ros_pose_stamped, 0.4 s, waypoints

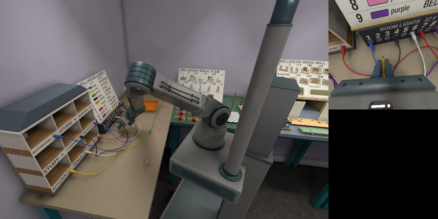R 600 102 842, 63 15 -77, 23 -97 0, 10. Base. Camera -57 652 1426, 45 -75 -49, -86 -52 2
pose: {position: {x: 0.6003, y: 0.1016, z: 0.8419}, orientation: {x: -0.933, y: -0.110, z: -0.340, w: 0.041}}
gripper: {position: 0.0103}
base: {forward: 0.0000, left: 0.0000, turn_left: 0.000}

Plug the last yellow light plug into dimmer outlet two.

pose: {position: {x: 0.6276, y: 0.1119, z: 0.8360}, orientation: {x: -0.911, y: -0.176, z: -0.368, w: 0.069}}
gripper: {position: 0.0003}
